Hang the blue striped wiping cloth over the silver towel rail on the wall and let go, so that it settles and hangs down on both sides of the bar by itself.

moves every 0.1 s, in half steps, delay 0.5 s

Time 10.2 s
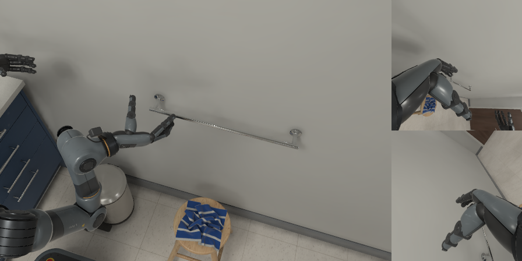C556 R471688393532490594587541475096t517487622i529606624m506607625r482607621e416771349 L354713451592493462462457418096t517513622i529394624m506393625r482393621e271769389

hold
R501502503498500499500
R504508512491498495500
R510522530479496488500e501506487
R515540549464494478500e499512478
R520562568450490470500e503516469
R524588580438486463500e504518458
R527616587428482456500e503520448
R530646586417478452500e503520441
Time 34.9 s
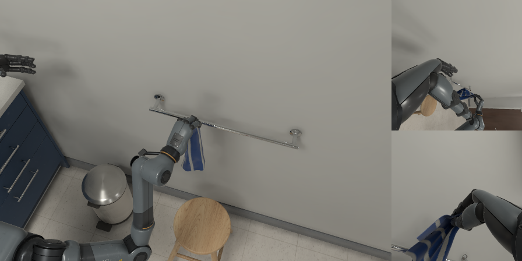C556 R498738419545549574526413542000t516538624i524550625m506550626r487548621e451813333 L354713451592493462463457418096t517513622i529394624m506393625r482393621e280791419

R526446577510500495500
R530474593510500495500
R529494602510500495500
R529506602509500494500
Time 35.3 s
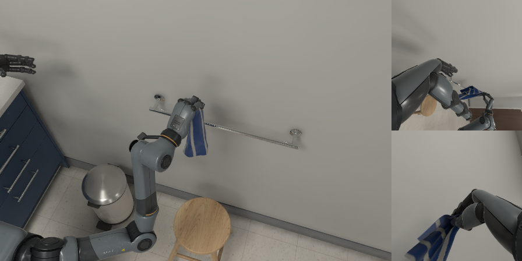C556 R500715422547544577523410537000t516538624i524550625m506550626r487548621e456796340 L354713451592493462463457418096t517513622i529394624m506393625r482393621e280791419

R526518596509502494500
R517548564504502498500
R506580532499500502500
R501596510497500501500
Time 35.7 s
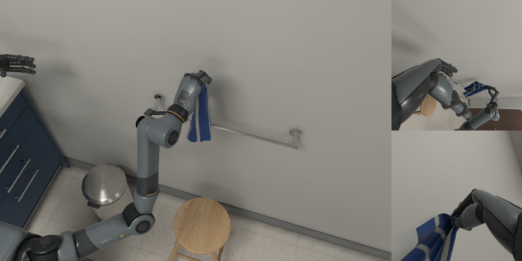C556 R505702438548537579520407532000t516538624i524550625m506550626r487548621e454783351 L354713451592493462463457418096t517513622i529394624m506393625r482393621e280791419

R501598503496500502500
R499598502495500504500
R497596501495500501500
R497596501495498501500
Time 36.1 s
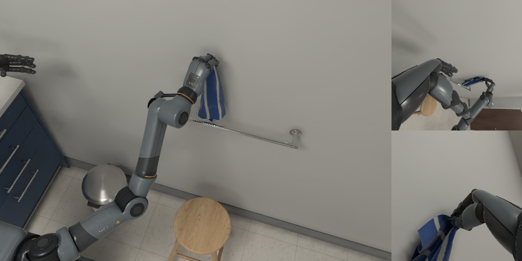C556 R510706457550533580517406528000t516538624i524550625m506550626r487548621e448779361 L354713451592493462463457418096t517513622i529394624m506393625r482393621e279791419

R499594497495498504500
R496588484492500505500
R489574465490500505500
R481546439490500505500
